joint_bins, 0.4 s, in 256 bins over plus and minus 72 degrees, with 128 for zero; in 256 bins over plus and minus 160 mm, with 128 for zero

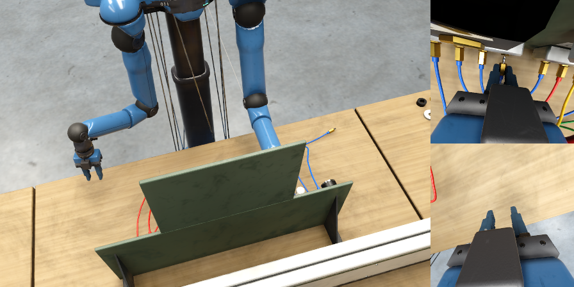R joints 59 -4 122 12 -107 -44, 299 -490 132, 25 -5 -97, -18 -98 0, 37. L joints -3 15 85 -1 -79 3, 611 191 69, 36 0 -93, 0 -100 0, 15. Torso joints 833. Base. Camera 1206 -140 1473, -57 10 -82, 24 97 -6

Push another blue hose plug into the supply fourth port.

127 128 128 128 128 128 102 128 132 122 128 131 128 1 128 128 128 128
